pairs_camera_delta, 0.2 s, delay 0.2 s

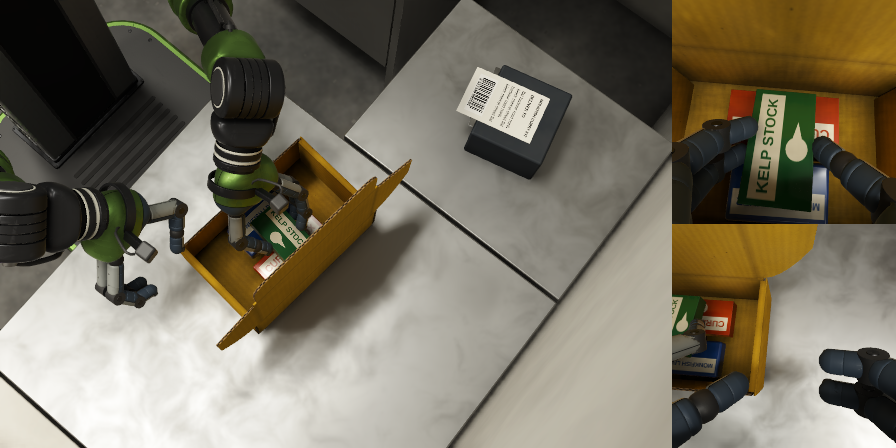R -216 59 1108, 38 52 77, -59 77 -24, 45, tips 0 -32 129, 12 31 130, -12 30 131. L -77 11 1214, 36 57 74, -71 68 -17, 42, tips 0 29 145, 12 -27 146, -12 -33 147. Base. Camera 2030, 1 -25 -97

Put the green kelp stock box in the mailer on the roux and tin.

R: position x=+0 y=+0 z=+0 grip=+1 thumb thumb_x=+0 thumb_y=-1 thumb_z=+0 index index_x=+0 index_y=+0 index_z=+0 middle middle_x=+0 middle_y=+0 middle_z=+0 | L: position x=+0 y=+6 z=+23 rotation rx=-0.1 ry=+0.0 rz=+0.0 grip=-15 thumb thumb_x=+0 thumb_y=-7 thumb_z=-1 index index_x=+0 index_y=+5 index_z=-1 middle middle_x=+0 middle_y=+11 middle_z=-3 | base forward=+0 left=+0 turn_left=+0.0
